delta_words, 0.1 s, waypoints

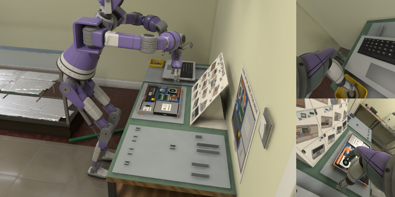R 202 753 1572, 3 98 18, -16 18 -97, 83, tips 15 -3 124, 24 95 125, 6 96 125, -10 40 65. L 159 752 1944, -12 98 -14, -64 -19 -75, 83, tips 15 2 124, 24 -96 126, 6 -96 125, -10 -40 66. Base. Camera 1654, 1 51 86, 100 -2 0

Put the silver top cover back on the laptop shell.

R right 13 up 2 away 36 tipaway 9 ccw 1 tipright 2 open 1t500500500i500500500m500500500r500500500 L right 41 up 2 away 4 tipnear 7 ccw 11 tipleft 5 close 1t500500500i500500500m500500500r500500500 B500500500
